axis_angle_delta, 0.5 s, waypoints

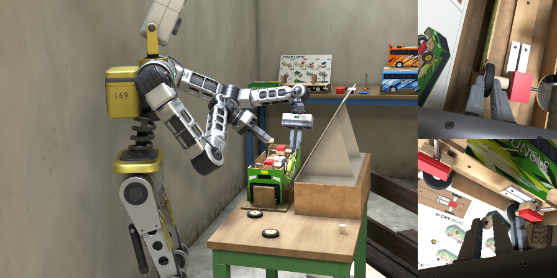R 427 -35 205, 78 -8 -62, -25 87 -43, 17. L 544 45 153, -18 -38 -91, -94 34 4, 11. Base. Camera 201 -2053 665, 1 98 -22, 100 -2 -4

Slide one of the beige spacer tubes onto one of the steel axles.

right position: -1.8 10.1 -2.2; rotation: 0.60 -0.21 -0.78 37.6; gripper: 0.0
left position: 0.0 0.0 0.0; gripper: 0.0
base: 0.0 0.0 0.0
